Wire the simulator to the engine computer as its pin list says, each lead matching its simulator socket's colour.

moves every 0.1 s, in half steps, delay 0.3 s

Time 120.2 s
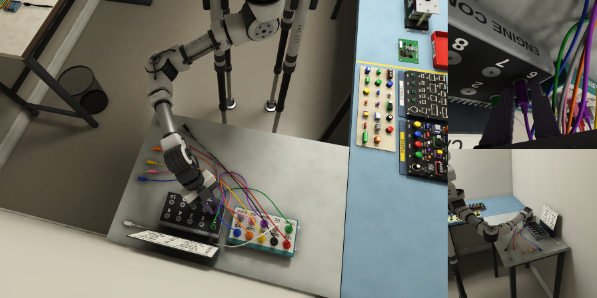C566 R485721295540580454575500566019e441682408

R465492594527490536500
R464494601531490540503
R465494603534490541500
R464496601534490541500
R465498599534490541500e501432506
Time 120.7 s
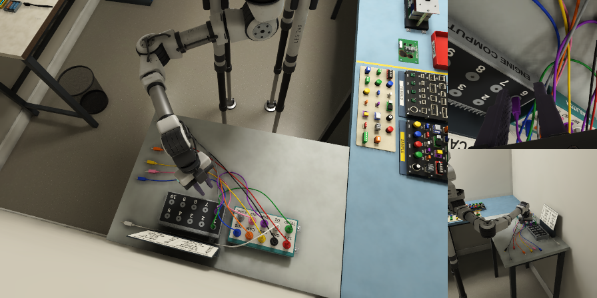C566 R478715312524592469571505570026e436668415

R467504595532490542500e505442497
R470508591533490544500e505446493
R471510589533490544500
R471510589534490541500
R472510586533490539500
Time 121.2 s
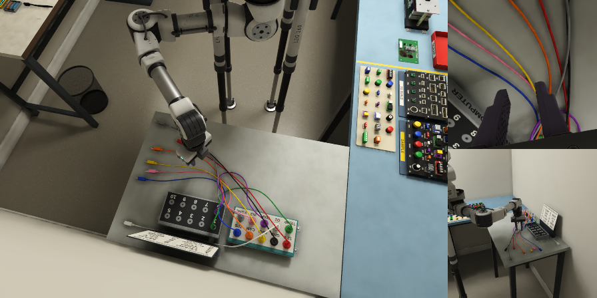C566 R469715338488599499562508578029e436649418

R472512581531492540500
R475520575528492537500
R480530566525492532500
R482536558522494527500
R484540553519494524500e496546479
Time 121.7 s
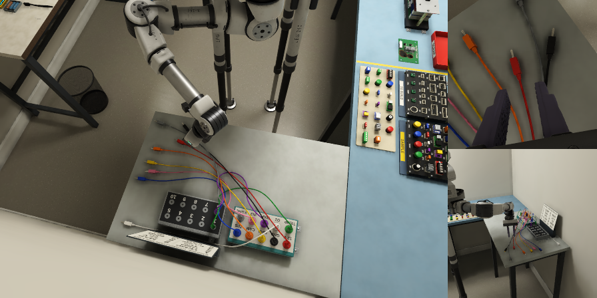C566 R461718361452584524552505585029e438638414

R488536542514496520500e489570496
R492528529511498512500e489562505
R496516515505498506500e496538504
Re499518503
hold
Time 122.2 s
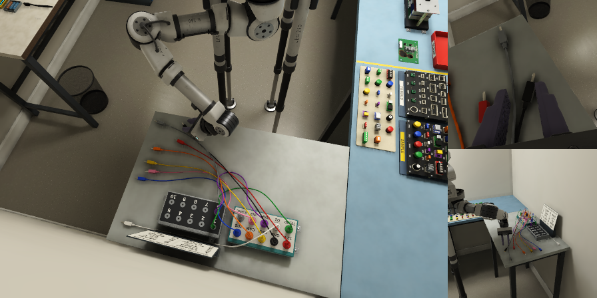C566 R456728377431564535547501589029e438648408

hold
hold
R491508500500496500500e503490496
R485516501500490500500e503480496
R483522502500490500500e507476487
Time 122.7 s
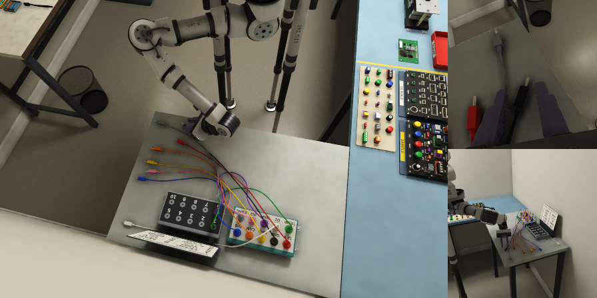C566 R456729378430562536546500589029e437650409

R487524502
R494524501500498500500
R496520502
R498512501
R498510501501500497471
